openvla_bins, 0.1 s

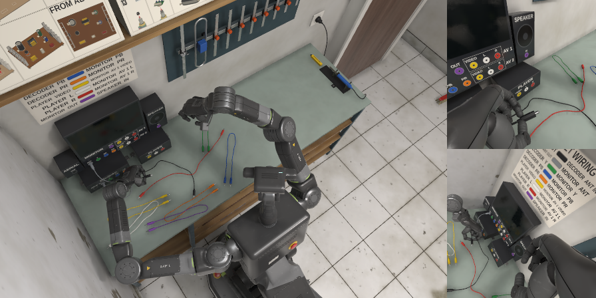R -111 -97 1245, -6 44 89, -91 -40 14, 8, tips 18 31 106, 18 64 108, 7 43 74, -10 40 66, -22 39 60. L -356 130 1541, 44 29 85, 23 88 -42, 0, tips 18 -36 106, 19 -57 108, 7 -44 64, -10 -42 57, -22 -42 52. Base. Camera 1604, 6 -44 -89

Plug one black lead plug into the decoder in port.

128 128 128 128 128 128 22 128 128 128 128 128 128 128 128 128 128 128 128 128 128 128 117 130 125 129 118 107 0 128 128 128 128 128 128 128 128 128 128 128 128 128 128 128 128 128 128
